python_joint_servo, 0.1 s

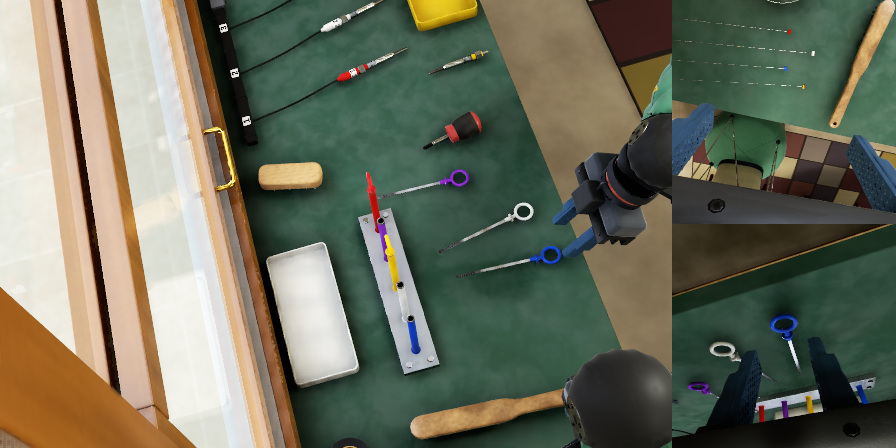R joints -33 83 34 142 62 -77 54, 562 -450 62, 50 -4 -87, 8 100 0, 40. L joints 93 15 -64 102 97 -116 89, 677 -102 303, 0 0 -100, 0 -100 0, 110. Torso joints 491. Camera 856 86 1311, 0 -46 -89, -96 24 -13
right.servo_j([-0.573, 1.445, 0.596, 2.478, 1.080, -1.337, 0.947])
right.gripper.move(0.040)
left.servo_j([1.620, 0.260, -1.117, 1.773, 1.693, -2.016, 1.546])
left.gripper.move(0.110)
torso.move(0.491)

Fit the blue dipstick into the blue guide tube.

right.servo_j([-0.573, 1.454, 0.589, 2.477, 1.077, -1.330, 0.954])
